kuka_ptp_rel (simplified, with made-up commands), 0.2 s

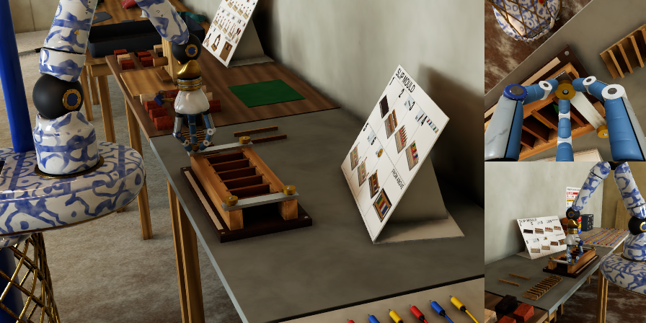R joints -39 19 -15 131 9 31 -14, 364 143 950, 0 0 -100, 86 51 0, 22, tips 0 -19 146, 17 9 145, -17 8 145. Torso joints 595. Base. Camera 257 -1726 1638, 11 92 -37, 99 -15 -7

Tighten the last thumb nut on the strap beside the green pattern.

PTP_REL {A1 -4.50, A2 0.56, A3 -5.05, A4 -0.06, A5 3.51, A6 0.45, A7 20.68}
GRIP(7.3)
